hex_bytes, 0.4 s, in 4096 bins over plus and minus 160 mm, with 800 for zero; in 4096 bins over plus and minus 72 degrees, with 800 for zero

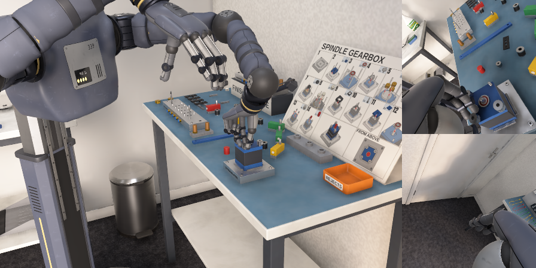R -26 192 729, 0 100 0, 87 0 -49, 96, tips 15 -12 123, 21 106 124, 4 106 125, -13 107 122, -28 104 102. L 95 467 1056, 0 100 0, 47 0 -88, 12, tips 15 -32 125, 24 -60 125, 6 -58 126, -10 -40 66, -21 -39 59. Base. Camera 575, -2 38 92, 100 5 0

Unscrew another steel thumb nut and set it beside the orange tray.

8008008008008008000008008008008008008008008008008008008008008008008047FB80180180335AFFF80D7C47F27FB81880380181E7F5800800800800800800800800800
